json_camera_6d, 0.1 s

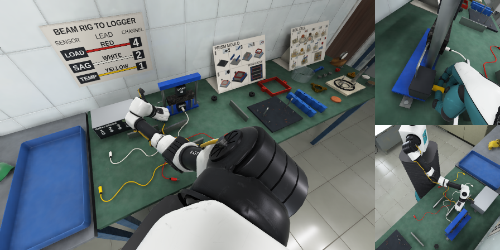R -153 -38 896, -18 39 90, 95 -18 27, 0, tips 15 38 105, 18 59 107, 7 45 62, -10 43 56, -22 42 51. Base. Head -55 51. Camera 703, 0 -63 -78
{"arm": {"position": [-0.153, -0.038, 0.896], "rotation": [-0.270, -0.901, 0.338, 0.945, -0.182, 0.270], "gripper": 0.000, "thumb": [0.015, 0.038, 0.105], "index": [0.018, 0.059, 0.107], "middle": [0.007, 0.045, 0.062], "ring": [-0.010, 0.043, 0.056], "little": [-0.022, 0.042, 0.051]}, "base": [0.000, 0.000, 0.000], "head": [-0.959, 0.891]}

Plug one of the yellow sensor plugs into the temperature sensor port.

{"arm": {"position": [-0.159, -0.047, 0.893], "rotation": [-0.276, -0.903, 0.329, 0.942, -0.186, 0.277], "gripper": 0.000, "thumb": [0.022, 0.059, 0.090], "index": [0.023, 0.036, 0.091], "middle": [0.006, 0.045, 0.062], "ring": [-0.010, 0.043, 0.056], "little": [-0.022, 0.042, 0.051]}, "base": [0.000, 0.000, 0.000], "head": [-0.957, 0.891]}
